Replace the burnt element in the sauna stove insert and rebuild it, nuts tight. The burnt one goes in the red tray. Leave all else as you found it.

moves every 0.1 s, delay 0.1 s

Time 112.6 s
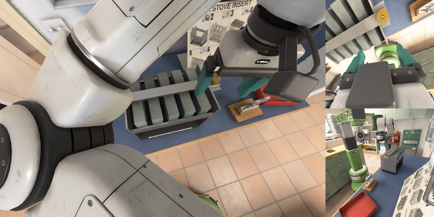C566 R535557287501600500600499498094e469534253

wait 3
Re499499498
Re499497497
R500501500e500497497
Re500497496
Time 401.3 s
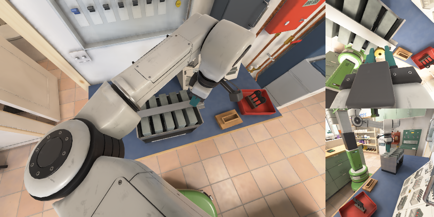C566 R535598303500600500556500583029e470546250

R516510507
R506506502
hold
R500500500
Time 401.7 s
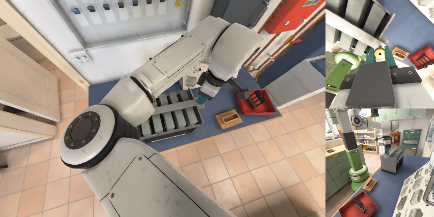C566 R541601306500600500556500583029e475548257

hold
hold
R500501500
R500504500
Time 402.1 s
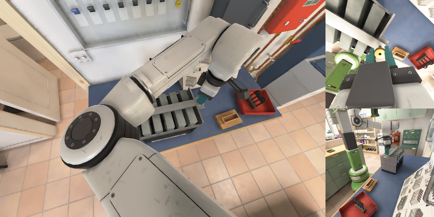C566 R541601306500600500556500583029e475549257

R500505500
R500505500
R500505500
R500505499
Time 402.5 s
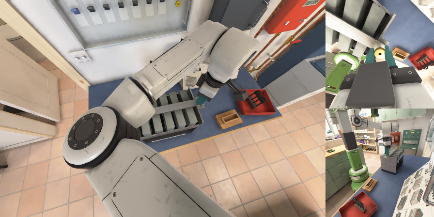C566 R541603306500600500556500583029e475550257

R500505499
hold
R500501499
hold
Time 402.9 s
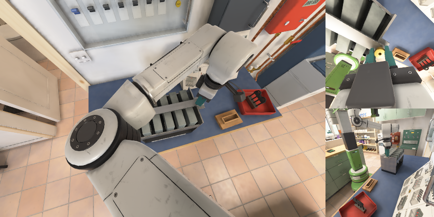C566 R541605306500600501556499583029e475551256

hold
R500500499499516500500e498493501
R500500499499533500500
R500500499499546500500
R500500499499554500500e498484504
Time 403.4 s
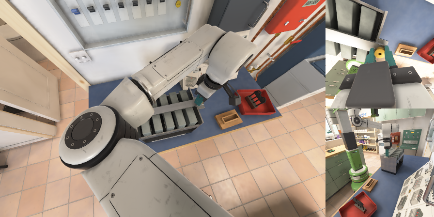C566 R541605306500600501579499561029e475549257

R500500499499558501500
R500500499499559501500
R500500499499559501500e499486504
R500500499500559501500
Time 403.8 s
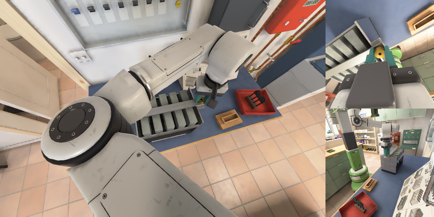C566 R541605306501600500598499480029e474543258

R499500499500559501500
R499500499500559501500e500487503
R499500499500558501500
R499500499500557501500e501500501
